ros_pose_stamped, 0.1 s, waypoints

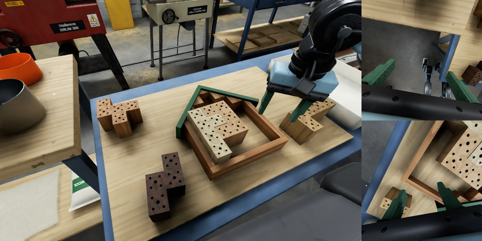R 402 -359 917, 1 0 -100, 64 77 1, 65. L 417 270 1029, 0 0 -100, 0 -100 0, 110. Base. Head -20 49. Camera 214 -27 1219, 62 -23 -75, -34 -94 0
right_pose: {position: {x: 0.4023, y: -0.3588, z: 0.9172}, orientation: {x: 0.343, y: 0.939, z: 0.003, w: 0.005}}
right_gripper: {position: 0.0655}
left_pose: {position: {x: 0.4170, y: 0.2699, z: 1.0294}, orientation: {x: 1.000, y: 0.001, z: 0.000, w: 0.001}}
left_gripper: {position: 0.1100}
base: {forward: 0.0000, left: 0.0000, turn_left: 0.000}
head: {pan: -0.352, tilt: 0.851}

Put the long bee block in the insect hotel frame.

right_pose: {position: {x: 0.4110, y: -0.4561, z: 0.9166}, orientation: {x: 0.540, y: 0.842, z: 0.000, w: 0.004}}
left_pose: {position: {x: 0.4167, y: 0.2699, z: 1.0292}, orientation: {x: 1.000, y: 0.001, z: 0.000, w: 0.000}}
base: {forward: -0.0001, left: 0.0001, turn_left: 0.000}
head: {pan: -0.349, tilt: 0.851}
